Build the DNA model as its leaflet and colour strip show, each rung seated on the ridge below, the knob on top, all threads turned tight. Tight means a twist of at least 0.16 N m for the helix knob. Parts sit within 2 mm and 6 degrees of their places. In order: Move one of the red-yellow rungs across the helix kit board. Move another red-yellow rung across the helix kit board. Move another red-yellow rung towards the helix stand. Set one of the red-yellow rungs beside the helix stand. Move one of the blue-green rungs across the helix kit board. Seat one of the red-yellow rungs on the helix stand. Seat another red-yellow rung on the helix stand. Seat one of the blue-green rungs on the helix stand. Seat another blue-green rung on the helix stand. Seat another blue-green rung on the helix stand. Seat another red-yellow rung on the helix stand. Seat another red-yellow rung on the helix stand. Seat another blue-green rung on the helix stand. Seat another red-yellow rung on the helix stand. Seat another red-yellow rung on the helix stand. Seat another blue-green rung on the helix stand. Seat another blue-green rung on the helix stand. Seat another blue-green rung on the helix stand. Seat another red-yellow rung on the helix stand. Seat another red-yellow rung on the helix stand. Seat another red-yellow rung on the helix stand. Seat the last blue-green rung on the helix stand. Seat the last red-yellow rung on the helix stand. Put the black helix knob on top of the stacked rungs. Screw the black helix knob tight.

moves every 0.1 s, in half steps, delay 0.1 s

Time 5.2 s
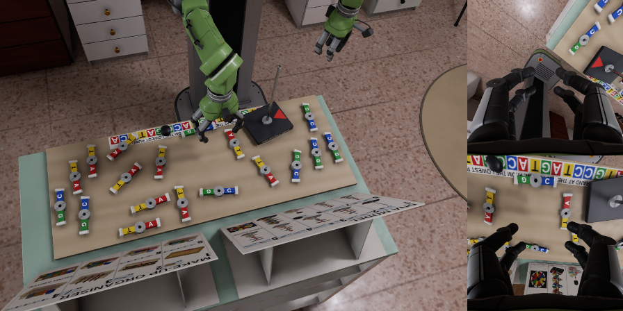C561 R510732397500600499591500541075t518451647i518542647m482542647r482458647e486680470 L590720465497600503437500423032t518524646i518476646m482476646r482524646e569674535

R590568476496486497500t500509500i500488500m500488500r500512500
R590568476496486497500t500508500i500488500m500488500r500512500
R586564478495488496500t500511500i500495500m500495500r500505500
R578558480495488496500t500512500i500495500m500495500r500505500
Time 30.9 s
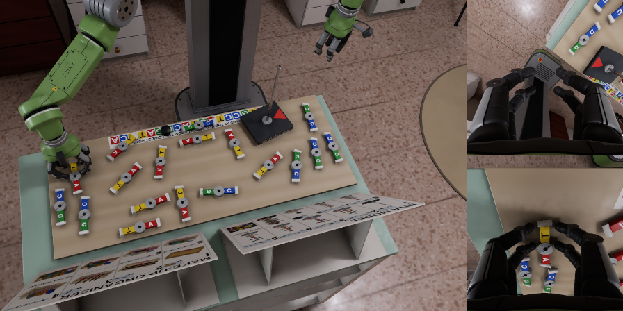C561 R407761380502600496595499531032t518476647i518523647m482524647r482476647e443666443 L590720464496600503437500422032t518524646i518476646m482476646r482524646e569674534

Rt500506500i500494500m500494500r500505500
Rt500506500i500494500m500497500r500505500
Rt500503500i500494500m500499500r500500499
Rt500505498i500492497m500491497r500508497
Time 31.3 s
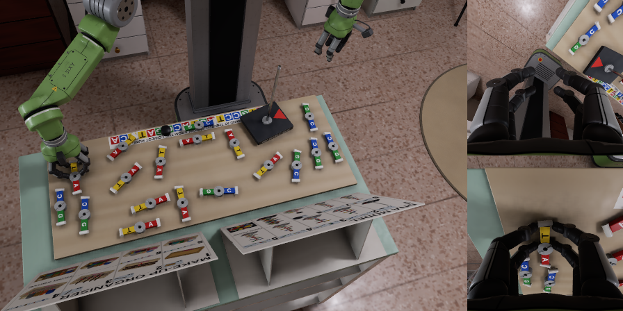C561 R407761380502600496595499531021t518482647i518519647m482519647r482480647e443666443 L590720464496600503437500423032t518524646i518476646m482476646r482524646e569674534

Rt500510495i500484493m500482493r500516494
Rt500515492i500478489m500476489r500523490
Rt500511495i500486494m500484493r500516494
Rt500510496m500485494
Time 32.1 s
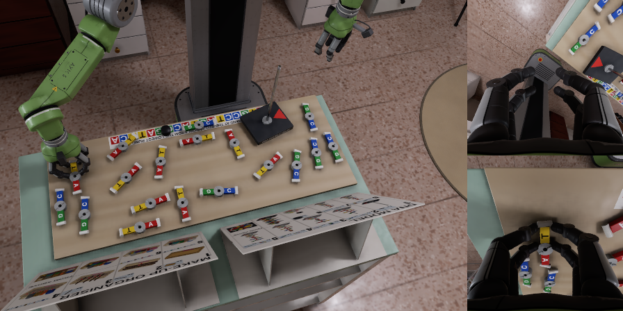C561 R407761380502600496595499531017t518483646i518517646m482517646r482482646e443667443 L590720464496600503437500422032t518524646i518476646m482476646r482524646e569674534

R510426506498510501500t501511496i500485494m500483493r500516494
R521406509500520500500t501512495i500483493m500481492r500519493
R542402514500526500500t501514495i500481492m500479491r500521492
R565412519500528500500t500514494i500480491r500522491
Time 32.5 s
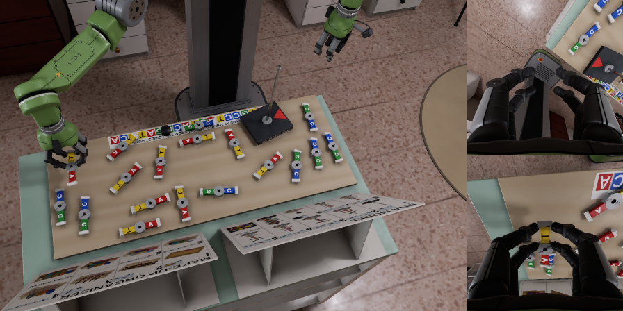C561 R410745381501600495598500522017t518483646i518517646m482517646r482482646e448672449 L590720464497600503437500423032t518524646i518476646m482476646r482524646e569674534

R586430524502528499500m500478490
R597444527502524499500
R605460530501522497500
R607470530501520497500
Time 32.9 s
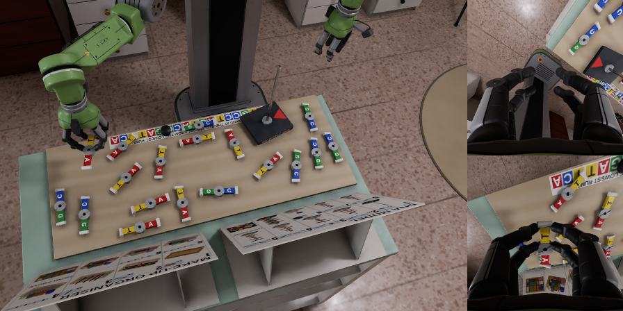C561 R427731386499600494600501503017t518484646i518516646m482517646r482482646e458677458 L590720464497600503437500423032t518524646i518476646m482476646r482524646e569674534

R610480531502518499500
R612488530502516499500
R613496532501514497500
R611502533501512497500
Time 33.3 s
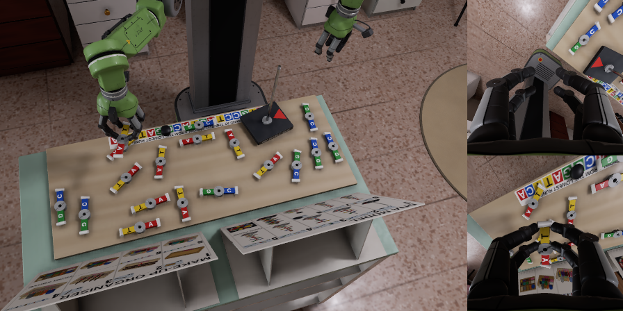C561 R450727392499600494600501490017t518484646i518516646m482517646r482482646e469681468 L590720464497600503437500423032t518524646i518476646m482476646r482524646e569674534

R609510534501512497500
R609518534502512499500
R608528535502510499500
R603534535501508497500
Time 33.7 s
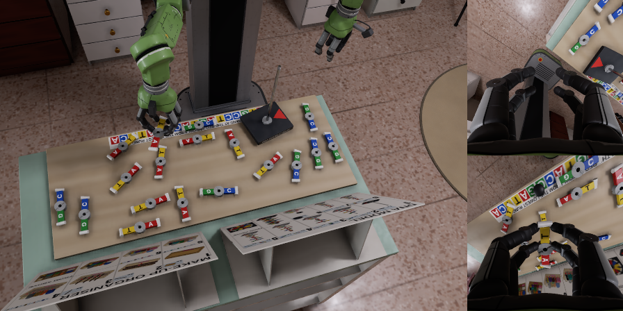C561 R473730399498600494598501482017t518484646i518516646m482517646r482482646e476685477 L590720464497600503437500423032t518524646i518476646m482476646r482524646e569674534

R599544535
R596550534499504498500
R592556536
R588562536
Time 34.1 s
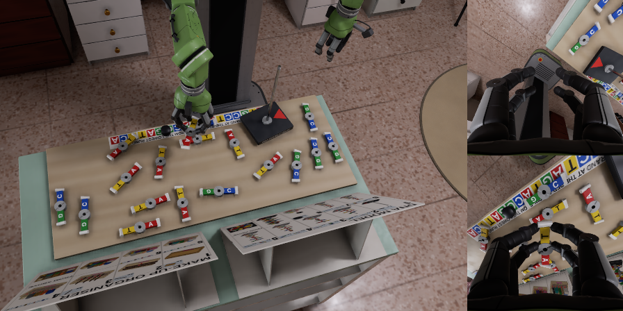C561 R493740407498600494597501478017t518484646i518516646m482517646r482482646e480689484 L590720464496600503437500423032t518524646i518476646m482476646r482524646e569674534

R582564533
R573560529
R547550520
R524538510
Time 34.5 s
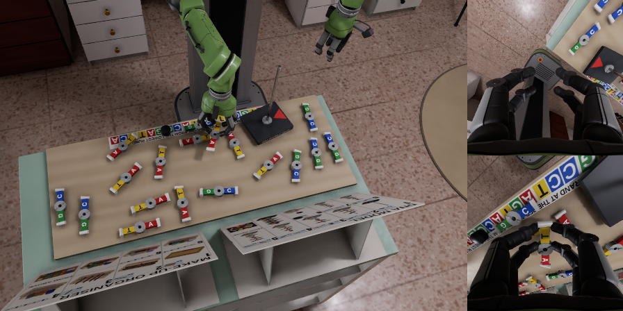C561 R509753413498600495597501478017t518484646i518516646m482517646r482482646e481692488 L590720464496600503437500423032t518524646i518476646m482476646r482524646e569674534

R506522503
R501510502
hold
Rt501514494i499481492m499478490r499522491
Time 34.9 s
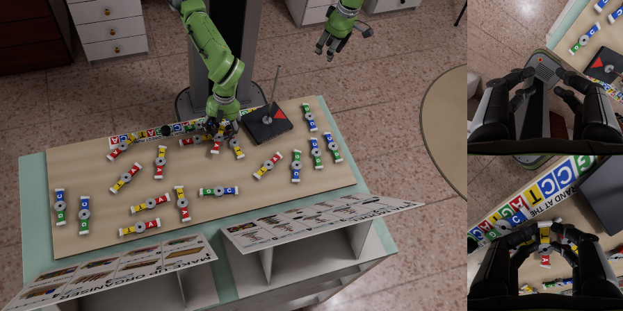C561 R511757414499600494597500478017t518484646i518516646m482517646r482482646e481693488 L590720464496600503437500423032t518524646i518476646m482476646r482524646e569674534

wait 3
R499500503i499481492m499478490r499521491
R497500504i499481492m499478490r499521491
Ri499481492m499478490r499522491
Ri499481492m499478491r499522491
